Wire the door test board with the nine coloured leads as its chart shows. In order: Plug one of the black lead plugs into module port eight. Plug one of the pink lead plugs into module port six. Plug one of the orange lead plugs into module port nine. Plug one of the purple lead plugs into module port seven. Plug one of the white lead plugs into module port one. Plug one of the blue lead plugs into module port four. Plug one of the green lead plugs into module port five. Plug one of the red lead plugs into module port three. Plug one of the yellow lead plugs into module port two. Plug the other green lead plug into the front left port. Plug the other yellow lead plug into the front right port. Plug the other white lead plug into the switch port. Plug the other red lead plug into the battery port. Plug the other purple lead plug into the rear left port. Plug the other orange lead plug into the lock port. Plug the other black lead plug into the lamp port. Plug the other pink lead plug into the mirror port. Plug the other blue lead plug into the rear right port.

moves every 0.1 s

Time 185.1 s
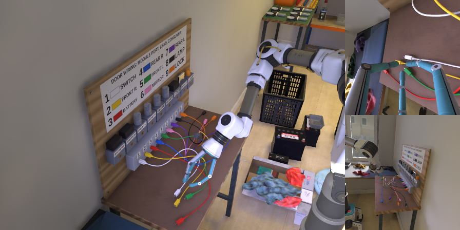C535 R516735475442572461560570539023t500482699i515509699m485509700e606636563

R504514491501500499500
R507523487501499499500
R507526486
R506527489
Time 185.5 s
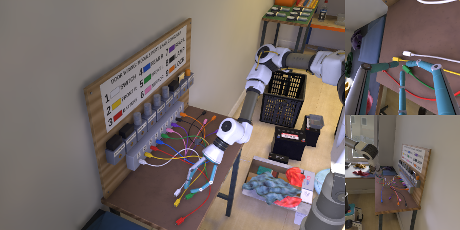C535 R518742471443572462560569540023t500482699i515509699m485509700e604640561

R505524491
R503519494
R502514495t500502500i498499500m503498500
R502510498t500505500i496498500m505497500
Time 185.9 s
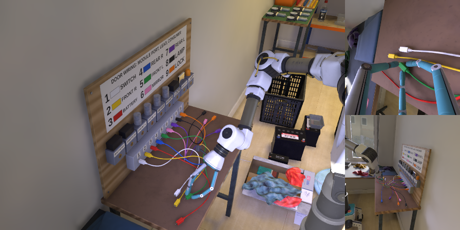C535 R519748470443572462560569540020t500483699i514508699m486508700e605646559

Ri496498500
R501503499t500505500i496498500m505497500
Rt500505500i500501500m501501500
Rt500505500
Rt500506497i490496497m511496496
